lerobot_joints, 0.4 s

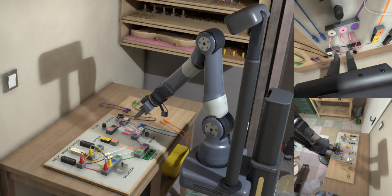R joints 13 19 121 -103 -10 -88, 476 -57 119, 63 2 -78, -4 100 0, 20. Torso joints 508. Base. Camera -272 1505 1035, 37 -82 -43, -90 -43 5
{"j1.pos": 12.9, "j2.pos": 18.6, "j3.pos": 121.1, "j4.pos": -103.4, "j5.pos": -9.7, "j6.pos": -88.2, "grip.pos": 18, "t1.pos": 508.1, "forward.pos": 0.0, "left.pos": 0.0, "turn_left.pos": 0.0}

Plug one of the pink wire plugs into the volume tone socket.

{"j1.pos": 12.8, "j2.pos": 21.5, "j3.pos": 121.7, "j4.pos": -82.3, "j5.pos": -9.5, "j6.pos": -109.5, "grip.pos": 18, "t1.pos": 508.1, "forward.pos": 0.0, "left.pos": 0.0, "turn_left.pos": 0.0}
